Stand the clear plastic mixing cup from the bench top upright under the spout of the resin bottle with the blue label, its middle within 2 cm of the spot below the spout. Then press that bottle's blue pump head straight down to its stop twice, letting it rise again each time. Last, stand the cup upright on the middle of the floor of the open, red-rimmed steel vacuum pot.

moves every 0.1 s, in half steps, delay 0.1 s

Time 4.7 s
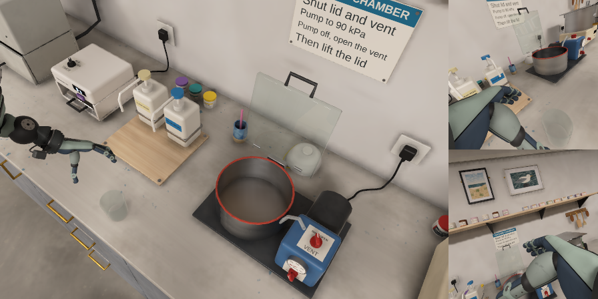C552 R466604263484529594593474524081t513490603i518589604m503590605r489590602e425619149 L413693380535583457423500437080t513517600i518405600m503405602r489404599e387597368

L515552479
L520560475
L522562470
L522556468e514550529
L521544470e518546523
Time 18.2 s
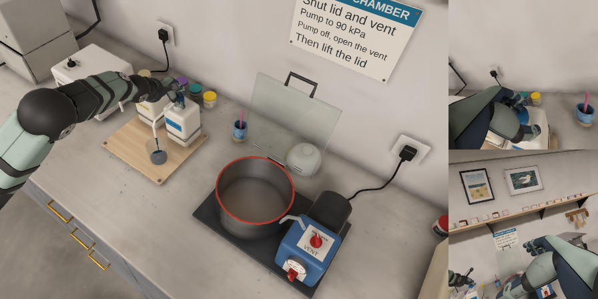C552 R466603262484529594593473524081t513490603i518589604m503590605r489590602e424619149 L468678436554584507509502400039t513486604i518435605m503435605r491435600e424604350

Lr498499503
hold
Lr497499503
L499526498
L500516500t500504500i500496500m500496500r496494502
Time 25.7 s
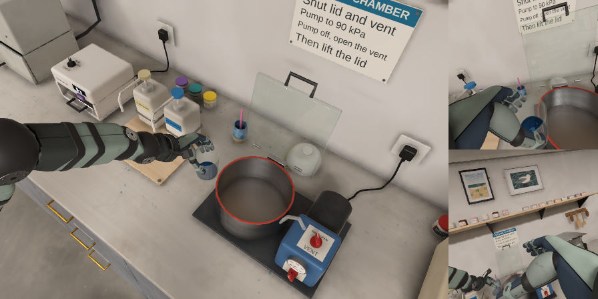C552 R467604263484529594593474524081t513490603i518589604m503590605r489590602e424618149 L492676379557581487479499402062t513499604i518424605m503425605r489428602e423591319

L607504481499510498500
L601504484499510498500e544552508
L593502485499510498500
L571500489502508499500t499485500i498510500m501504500r501503500
L545500493
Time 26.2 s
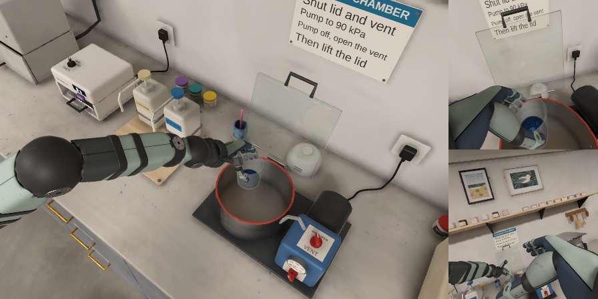C552 R467604263484529594593474524081t513490603i518589604m503590605r489590602e424619149 L520677375555581482470499405062t513499604i518424605m503425605r489428602e434603322

L520498496499502498500
hold
hold
hold
L497516499
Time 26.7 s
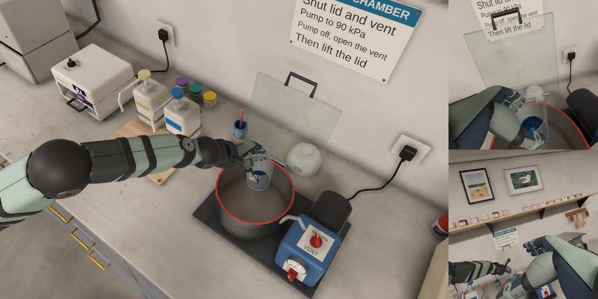C552 R466604263484529594593474524081t513490603i518589604m503590605r489590602e424619149 L524677375555581481468500405062t512499604i518424605m503425605r489428602e436606323

L495536498
L494562496
L492580497
L493592498
L495592498
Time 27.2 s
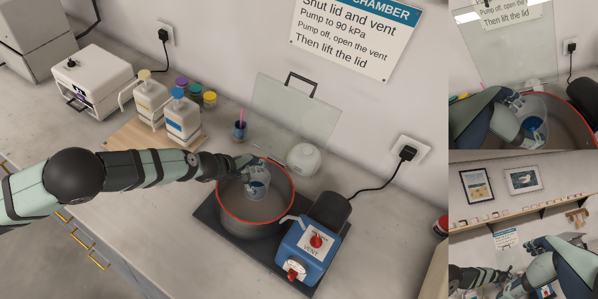C552 R467604263484529594593474524081t513490603i518589604m503590605r489590602e424619149 L523692374555581481468500405062t512499604i517424605m503425605r489428602e440612324

L497584499
L497574499
L497550499
L496530500
L496512501
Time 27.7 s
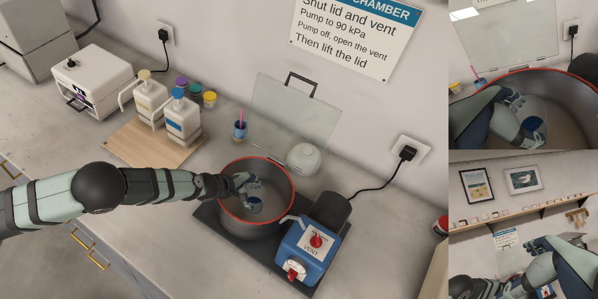C552 R467604263484529594593474524081t513490603i518589604m503590605r489590602e424619149 L523711373555581481469500405062t512499604i517424605m503425605r489428602e445625326

hold
L496504501
hold
Lt499488501i499508501m500503500r500502500
Lt500495500i500503500m500501500r500501500
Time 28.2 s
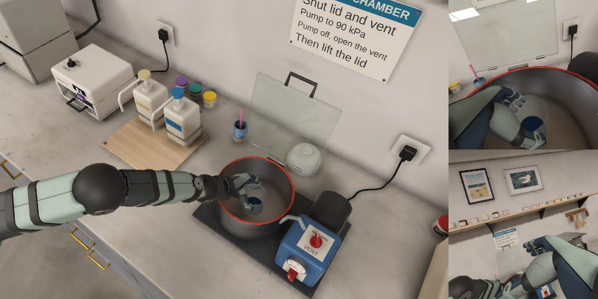C552 R466604263484529594593474524081t513490603i518589604m503590605r489590602e424619149 L523712373556581482468500405062t513499604i517424605m504425605r490428602e445627327

L496500501t500501500i500499500m500499500r500499500
hold
L496498501i500499500m500499500r500499500e502504493
L496496501t500501500i500499500m500499500r500499500
Lt500502500i500497500m500497500r500497500
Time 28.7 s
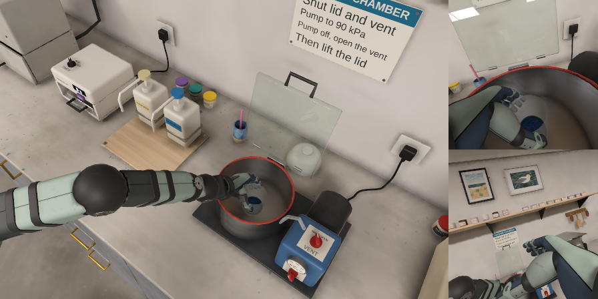C552 R467604263484529594593474524081t513490603i518589604m503590605r489590602e424619149 L523712374555581482469500405066t513501604i518422605m503424605r490427602e445627326

Lt500506500i500493500m500493500r500492500
Lt500508499m500491500r500490500
Lt500509499i500491499m500489500r500486500
L498496501t500509497i500491497m500489498r500486498
L498484501t500508497i500491496m500490497r500488497
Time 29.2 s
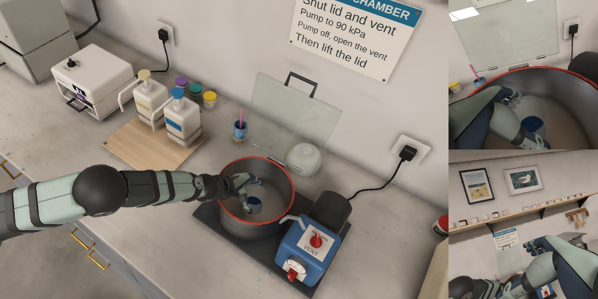C552 R466604263484529594593474524081t513490603i518589604m503590605r489590602e424619149 L523711374555581482469500405080t513511603i518412605m503413605r489413602e445627326

L496464501t500505497i500495497r500493497
L496436500i500495497
L496412500t501501499i500496497
L494394500
L487392499i500497498
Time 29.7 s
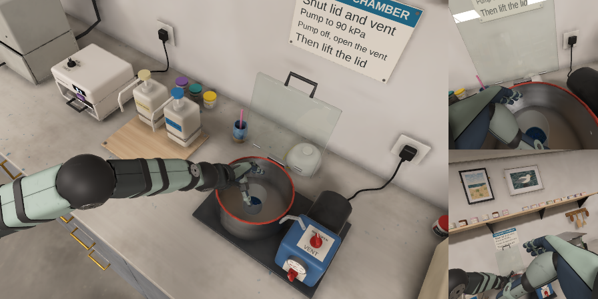C552 R467604263484529594593474524081t513490603i518589604m503590605r489590602e424619149 L523696373555581481469500405080t513517600i518408603m503404602r489404599e442618324

L466398490t501500500i500497498
L445412481501500502500t499500500i500497498e455428462
L425430474i500497498e451432453
L417452470i500496498
L430468476
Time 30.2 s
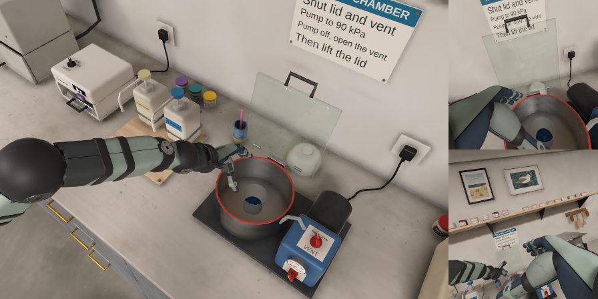C552 R466604263483529594593474524081t513490603i518589604m503590605r489590602e424618149 L510673369555581482469500405080t513517600i517408603m503404602r489404599e431598316

L453480484
L476492494i500497498
L491498499500500500500i500497498
Li500497498
Li500497498
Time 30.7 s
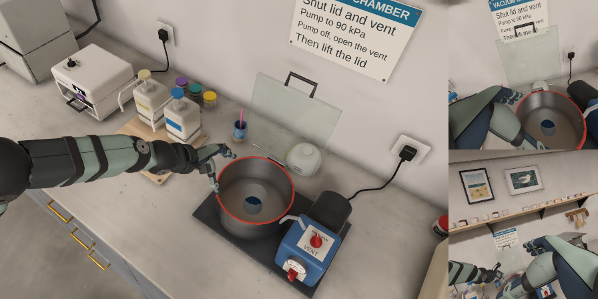C552 R467604263484529594593474524081t513490603i518589604m503590605r489590602e424618149 L502670365555581482469500405080t513517600i517408603m503404602r489404599e423591311

L498498501i500497498
Li500497498
Li501497498
Li501496498
hold
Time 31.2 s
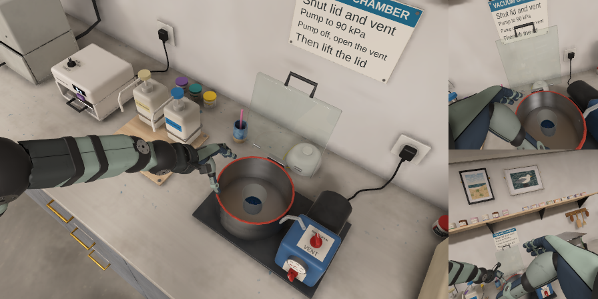C552 R466604263484529594593474524081t513490603i518589604m503590605r489590602e424618149 L502670365555581482469500405080t513517600i517408603m503404602r489404599e423591311

hold
hold
Li500497498
Li500497498
Li500497498
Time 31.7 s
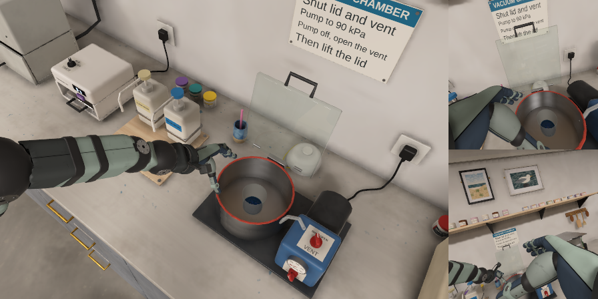C552 R466604263484529594593474524081t513490603i518589604m503590605r489590602e424618149 L502670365555581482469500405080t513517600i518408603m503404602r489404599e423591311

Li500497498
Li500497498
Li500497498
Li500496498
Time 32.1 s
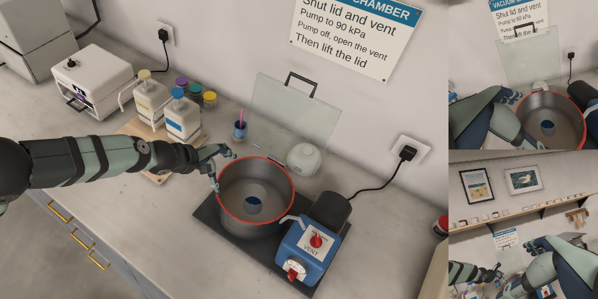C552 R467604263484529594593474524081t513490603i518589604m503590605r489590602e424618149 L502670365555581482469500405080t513517600i518408603m503404602r489404599e423591311

hold
hold
Li500497498
Li500497498
Li500497498
Li500497498
Li500497498
Li500497498
Li500497498
Li500496498
done
